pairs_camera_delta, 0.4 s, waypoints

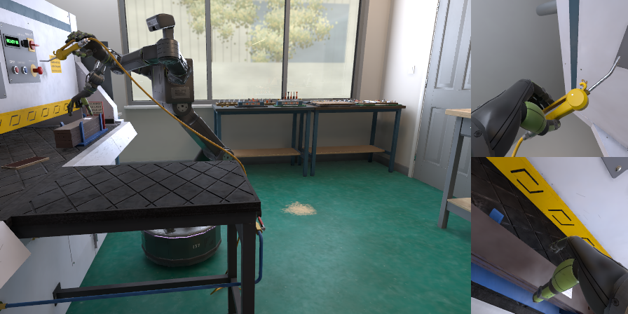R -876 -246 1757, -3 93 36, -99 2 -13, 96, tips 15 -9 124, 23 102 126, 7 102 125, -10 41 65, -21 39 59. L -648 -439 1228, -30 34 -89, 41 89 20, 30, tips 15 -20 126, 20 -65 127, 4 -65 125, -12 -65 122, -27 -59 109. Base. Camera 359, 0 -97 -26

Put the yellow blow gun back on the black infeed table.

R: position x=+28 y=-80 z=+43 rotation rx=-2.2 ry=-5.2 rz=-2.9 grip=-1 thumb thumb_x=+0 thumb_y=+0 thumb_z=+0 index index_x=+0 index_y=+0 index_z=+0 middle middle_x=+0 middle_y=+0 middle_z=+0 ring ring_x=+0 ring_y=+0 ring_z=+0 little little_x=+0 little_y=+0 little_z=+0 | L: position x=+0 y=-1 z=+0 rotation rx=+0.1 ry=+0.1 rz=+0.0 grip=-15 thumb thumb_x=+0 thumb_y=-15 thumb_z=-2 index index_x=+1 index_y=+5 index_z=-2 middle middle_x=+0 middle_y=+3 middle_z=-2 ring ring_x=+0 ring_y=+3 ring_z=+0 | base forward=+0 left=+0 turn_left=+0.0
